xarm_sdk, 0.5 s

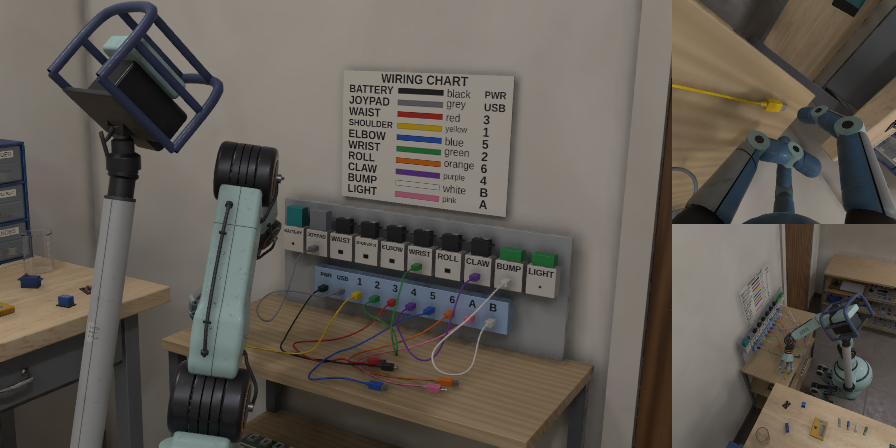R 355 331 61, -8 52 -85, -12 85 52, 38, tips 0 29 102, 23 13 146, -23 13 147. Base. Camera -941 -800 652, 83 51 -22, 53 -85 1
arm.set_servo_cartesian([354.7, 330.6, 60.6, 148.6, -0.3, -171.9])
arm.set_gripper_position(230)
arm.move_thumb(0.0, 28.7, 102.0)
arm.move_index(22.8, 13.1, 146.4)
arm.move_middle(-23.1, 13.4, 146.6)
base.move(0.0, 0.0, 0.0)

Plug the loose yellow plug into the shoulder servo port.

arm.set_servo_cartesian([359.4, 329.3, 38.0, 148.4, -0.5, -169.4])
arm.move_thumb(0.0, 28.1, 101.6)
arm.move_index(22.9, 13.1, 146.4)
arm.move_middle(-23.1, 13.5, 146.5)
base.move(0.1, 0.0, 0.0)
